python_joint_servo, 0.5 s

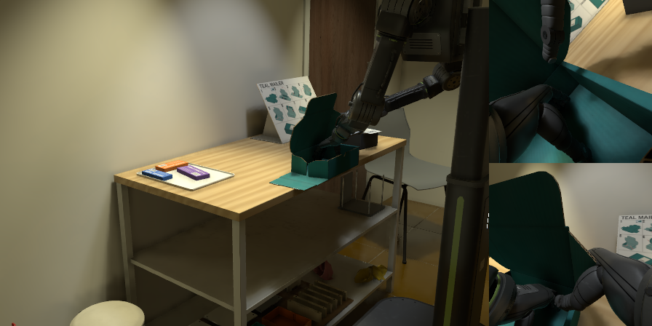R joints 8 40 -50 92 -51 0 133, 449 -93 923, 15 73 -67, 96 6 28, 48, tips 13 11 104, 17 71 105, 3 71 105, -10 68 102, -23 69 92. L joints 15 5 -59 72 -19 -52 61, 428 -40 813, 3 0 -100, -99 15 -3, 81, tips 11 8 103, 18 -89 104, 2 -89 106, -10 -90 102, -24 -88 86. Torso joints 918. Base. Camera -521 1587 1339, 62 -73 -27, -76 -64 -1
right.servo_j([0.146, 0.705, -0.874, 1.612, -0.898, 0.006, 2.321])
right.gripper.move(0.048)
right.move_thumb(0.013, 0.011, 0.104)
right.move_index(0.017, 0.071, 0.105)
right.move_middle(0.003, 0.071, 0.105)
right.move_ring(-0.010, 0.068, 0.102)
right.move_little(-0.023, 0.069, 0.092)
left.servo_j([0.255, 0.079, -1.031, 1.254, -0.336, -0.911, 1.067])
left.gripper.move(0.081)
left.move_thumb(0.011, 0.008, 0.103)
left.move_index(0.018, -0.089, 0.104)
left.move_middle(0.002, -0.089, 0.106)
left.move_ring(-0.010, -0.090, 0.102)
left.move_little(-0.024, -0.088, 0.086)
torso.move(0.918)
base.move(0.000, 0.000, 0.000)

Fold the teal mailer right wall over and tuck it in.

right.servo_j([0.152, 0.697, -0.882, 1.608, -0.888, 0.012, 2.307])
right.gripper.move(0.021)
right.move_thumb(0.014, 0.029, 0.101)
right.move_index(0.017, 0.062, 0.104)
right.move_middle(0.003, 0.063, 0.104)
right.move_ring(-0.010, 0.065, 0.102)
right.move_little(-0.024, 0.067, 0.092)
left.servo_j([0.269, 0.068, -1.031, 1.209, -0.287, -0.899, 1.042])
left.gripper.move(0.069)
left.move_thumb(0.013, 0.005, 0.104)
left.move_index(0.018, -0.089, 0.105)
left.move_middle(0.006, -0.078, 0.107)
torso.move(0.917)
base.move(0.000, 0.000, 0.001)
